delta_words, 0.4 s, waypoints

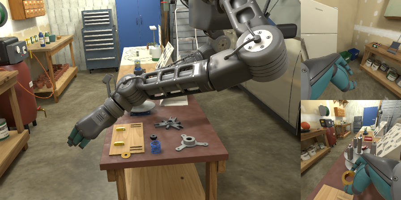R -98 551 1514, -55 83 -6, -7 3 100, 27, tips 15 18 124, 15 73 125, 7 45 62, -10 43 55. L -239 379 730, -59 74 31, 46 0 89, 11, tips 15 -28 124, 15 -65 126, 6 -43 74, -10 -41 66. Base. Camera 704, -2 34 94, 100 6 0

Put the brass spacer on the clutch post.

R right 13 up 64 away 84 tipnear 1 cw 26 close 15t502523495i503478494m500500500r500500500 L away 1 close 1t500500500i501500500m500500500r500500500 B500500500
